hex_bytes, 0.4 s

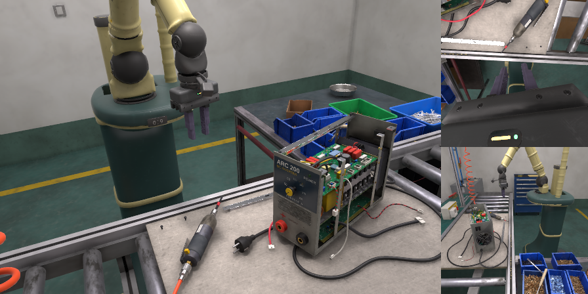R -78 351 774, 0 100 1, -79 0 -61, 30. Camera 670, -3 46 89, 100 6 0

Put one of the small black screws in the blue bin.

750991C357FC80F4E4BA4
